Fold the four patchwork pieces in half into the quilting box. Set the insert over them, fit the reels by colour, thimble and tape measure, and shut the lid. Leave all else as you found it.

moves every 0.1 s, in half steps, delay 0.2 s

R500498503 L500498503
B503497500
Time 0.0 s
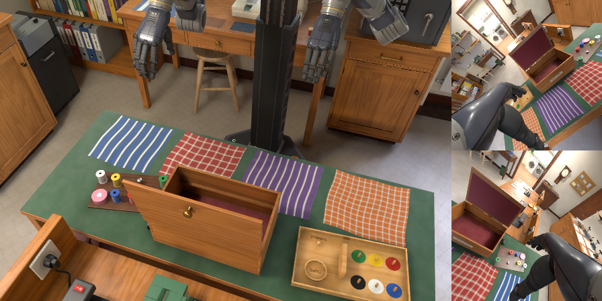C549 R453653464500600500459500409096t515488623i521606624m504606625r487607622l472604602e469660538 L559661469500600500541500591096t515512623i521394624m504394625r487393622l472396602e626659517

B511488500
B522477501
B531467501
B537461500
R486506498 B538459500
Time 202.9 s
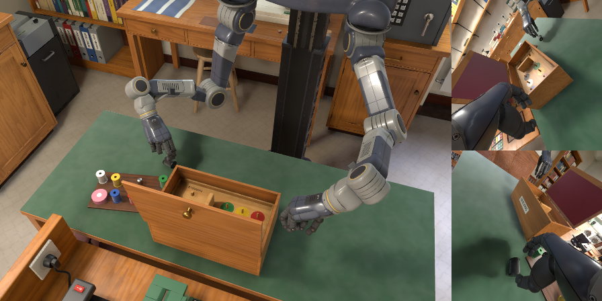C549 R445746466507599489549487414048t515515624i524578626m506578625r490540566l479539559e484731525 L543715371493598481593500464030t515476624i524430626m506431625r490460566l478461560e606686431

R492496503512526483500
R491498505512526483500
R492498506511526481500
R492500506508528481500
R492500506504528482500
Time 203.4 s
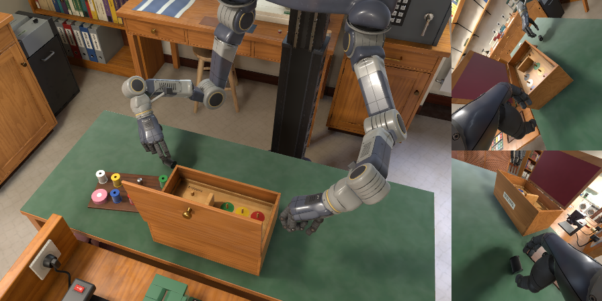C549 R442745467524597498521493403048t515515624i524578626m506578625r490540566l479539559e483729523 L543715371493598481593500464030t515476624i524430626m506431625r490460566l478461560e606686431

R492500506498526481500
R493502508497526480500
R493504508498528481500
R493504508498528481500
R494504505497526480500
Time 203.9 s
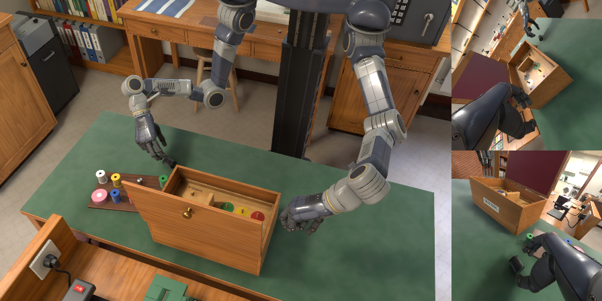C549 R441745468540591490494492401048t515515624i524578626m506578625r490540566l479539559e485730525 L543715371493598481593500464030t515476624i524430626m506431625r490460566l478461560e606686431

R495504507497526480500
R493504508498528481500
R493506508499528480500
R493508508498526478500
R493508508497526480500
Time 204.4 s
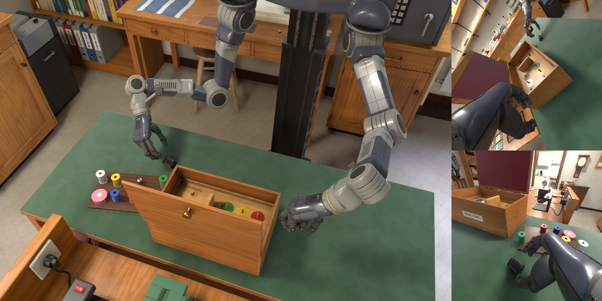C549 R439746469551583478470493405048t515515624i524578626m506578625r490540566l479539559e487732526 L543715371493598481593500464030t515476624i524430626m506431625r490460566l478461560e606686431

R495508509498528481500
R496508508498524484500
R497506505497518487500
R498504504498512491500
hold
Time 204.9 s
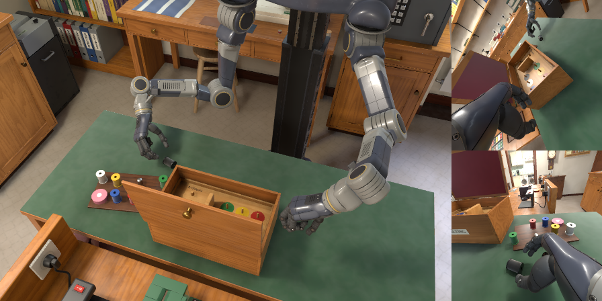C549 R438749470558572462446499416048t515515624i524578626m506578625r490540566l479539559e492734529 L543715371493598481593500464030t515476624i524430626m506431625r490460566l478461560e606686431

hold
R501498502500500500500
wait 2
R503500500
R506504498
R508506497
R508506497
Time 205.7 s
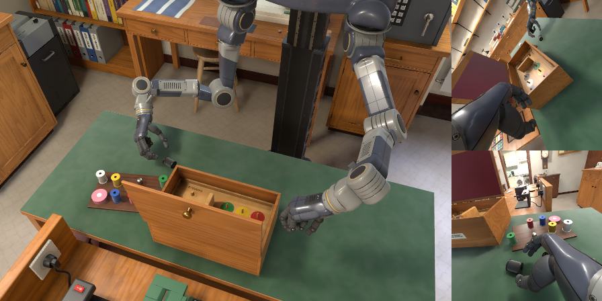C549 R438749470559571460444500417048t515515624i524578626m506578625r490540566l479539559e493734530 L543715371493598481593500464030t515476624i524430626m506431625r490460566l478461560e606686431

R508506497
R508508497
R508508497
R508508497
R508506497
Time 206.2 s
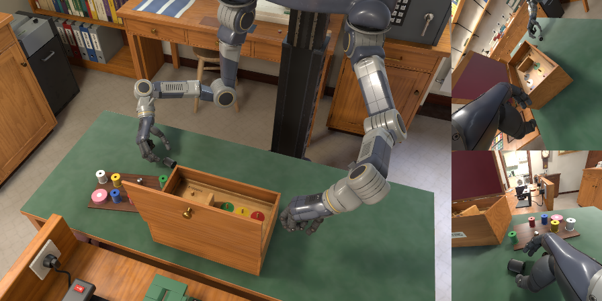C549 R440751468559571460444500417048t515515624i524578626m506578625r490540566l479539559e495734531 L543715371493598481593500464030t515476624i524430626m506431625r490460566l478461560e606686431

R508506497
R508506497500502500500
R508508497
R508508497
R508508497
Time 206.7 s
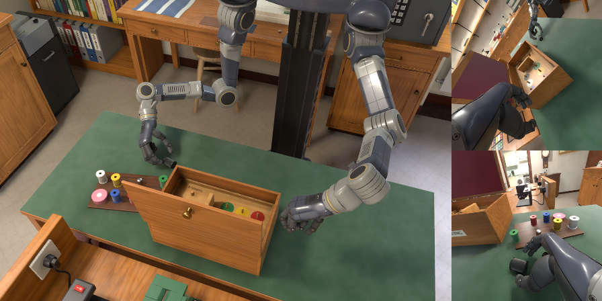C549 R441753467559571460444500417048t515515624i524578626m506578625r490540566l479539559e496735531 L543715371493598481593500464030t515476624i524430626m506431625r490460566l478461560e606686431

R508506497
R508506497
R508506497
R508506497
R508506497
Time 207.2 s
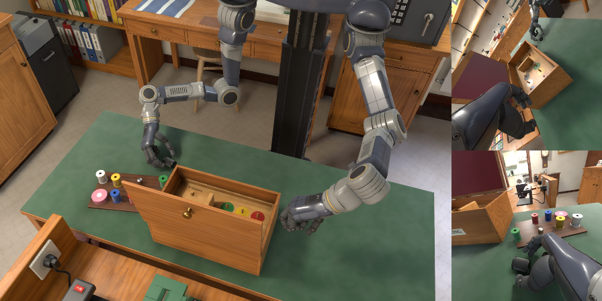C549 R443755466558571460444500417048t515515624i524578626m506578625r490540566l479539559e498735533 L543715371493598481593500464030t515476624i524430626m506431625r490460566l478461560e606686431

R504504499
hold
hold
Rt500506500i500493500m500494500
Rt500512500i500487500m500488500
Rt500512500i500487500m500488500
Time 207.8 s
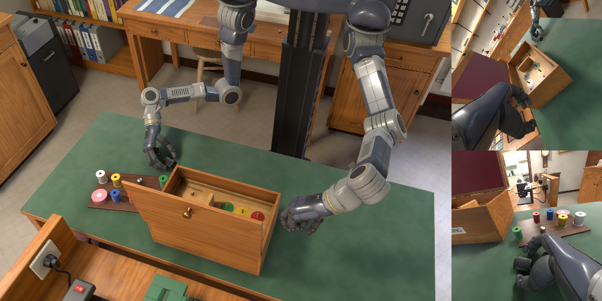C549 R444757465558571460444500417048t515515624i524578626m506578625r490540566l479539559e499735533 L543715371493598481593500464030t515476624i524430626m506431625r490460566l478461560e606686431

Rt500511500i500491500m500488500
Rt500509500i500493500m500494500
Rt500501499i500497499m500499499
Rt501506498i499495498m500497498r500500499l500501499
Rt501512496i499493497m500494497r500500497l500500497
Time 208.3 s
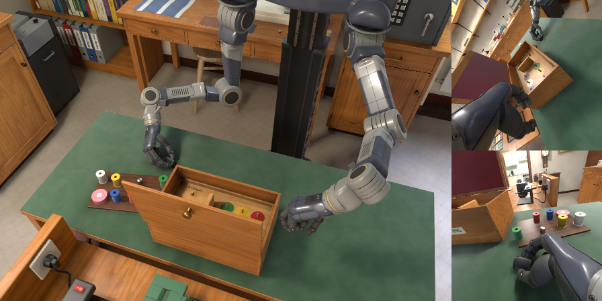C549 R444757465558571460443500417024t515526625i524565627m506565627r490540566l479539559e499735533 L543715371493598481593500464030t515476624i524430626m506431625r490460566l478461560e606686431

Rt501515496i499493498
Rt501515496i499491498m500493497r500500497l501500497
Rr500500497l501501497
hold
Rr500500497l500500498
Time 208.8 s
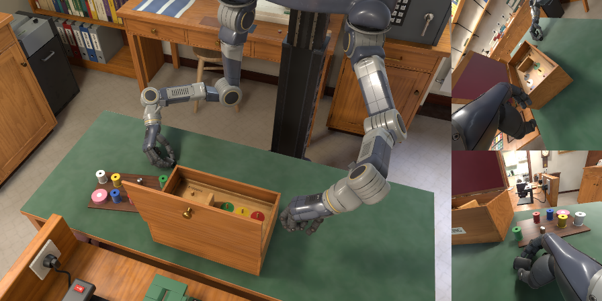C549 R444757465558571460444500417023t515527624i524564626m506565625r490540563l479539556e499735533 L543715371493598481593500464030t515476624i524430626m506431625r490460566l478461560e606686431

Rr500501497l500500498
hold
hold
Rr500501498l500501499
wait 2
R503480500504496505500r499501499l500501499
R504456499507492509500
R505436496510488515500
